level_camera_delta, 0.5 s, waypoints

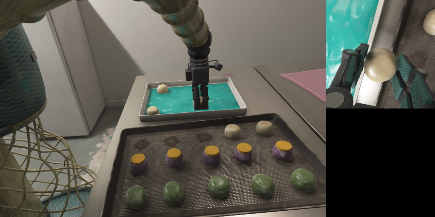R 97 400 732, 0 100 1, -3 1 -100, 52. Base. Camera 496, -5 49 87, 99 11 0

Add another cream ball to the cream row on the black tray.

R500535395499500500497 B500500500
